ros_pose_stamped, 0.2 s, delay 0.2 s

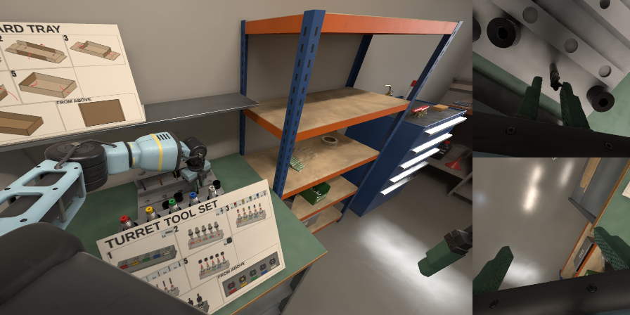R 319 -280 303, 0 1 -100, 17 99 1, 110. L 552 369 68, 5 11 -99, 93 -37 0, 26. Base. Camera 115 30 604, 76 28 -58, 34 -94 0
right_pose: {position: {x: 0.3193, y: -0.2797, z: 0.3028}, orientation: {x: -0.085, y: -0.996, z: -0.005, w: 0.002}}
right_gripper: {position: 0.1100}
left_pose: {position: {x: 0.5519, y: 0.3687, z: 0.0681}, orientation: {x: -0.828, y: -0.558, z: -0.049, w: 0.032}}
left_gripper: {position: 0.0258}
base: {forward: 0.0000, left: 0.0000, turn_left: 0.000}

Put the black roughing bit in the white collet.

right_pose: {position: {x: 0.3193, y: -0.2795, z: 0.3029}, orientation: {x: -0.085, y: -0.996, z: -0.005, w: 0.002}}
left_pose: {position: {x: 0.5595, y: 0.3861, z: 0.0607}, orientation: {x: -0.827, y: -0.560, z: -0.049, w: 0.032}}
left_gripper: {position: 0.0000}
base: {forward: 0.0000, left: -0.0002, turn_left: 0.000}
